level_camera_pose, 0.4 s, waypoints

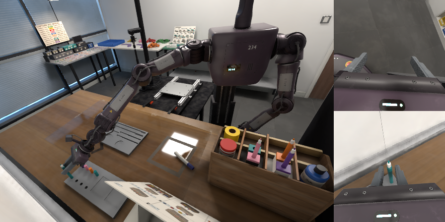R -530 584 403, -74 50 -45, -52 0 85, 28. L 622 961 834, 68 72 14, 54 -36 -77, 110. Base. Camera 1576, -6 60 80, 100 10 0
R368646351426550455448500585028 L655740458568572514554464423110 B500500500

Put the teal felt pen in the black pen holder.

R368646351426550455448500585002
